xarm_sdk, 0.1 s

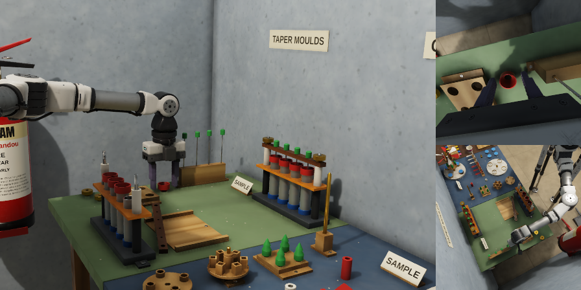R 882 25 822, 0 0 -100, 85 -52 0, 54. Base. Camera -181 -710 1237, 86 46 -23, 48 -88 3
arm.set_servo_cartesian([881.7, 25.5, 822.2, -180.0, -0.2, 58.7])
arm.set_gripper_position(414)
base.move(0.0, 0.0, 0.0)

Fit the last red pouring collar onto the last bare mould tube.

arm.set_servo_cartesian([881.1, 25.7, 822.2, -180.0, -0.2, 58.7])
arm.set_gripper_position(167)
